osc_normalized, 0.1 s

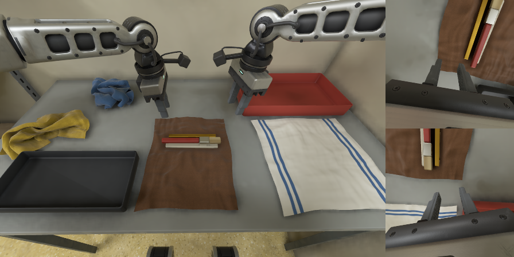R 487 -126 103, -1 13 -99, 95 29 3, 40. L 495 84 80, 0 -13 -99, -100 -1 0, 34. Base. Head 0 49. Camera 118 0 418, 66 0 -75, 0 -100 0

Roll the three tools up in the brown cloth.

[0.023, 0.036, -0.050, 0.005, 0.008, -0.067, 0.32, 0.018, 0.013, -0.023, -0.010, 0.000, -0.001, 0.38, 0.000, 0.000, 0.000, 0.000, 0.000]
